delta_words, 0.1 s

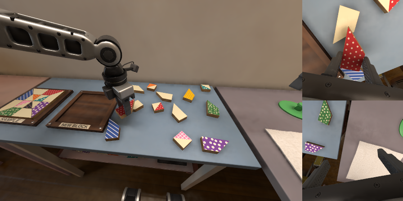R 413 134 227, 0 100 0, 94 0 35, 110. L -105 287 271, 1 100 0, 67 -1 -74, 45. Base. Head 6 42. Camera 357, 0 67 74, 100 0 0

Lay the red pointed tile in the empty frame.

R right 0 L left 50 down 1 away 43 tipaway 1 cw 16 close 10 B500500500
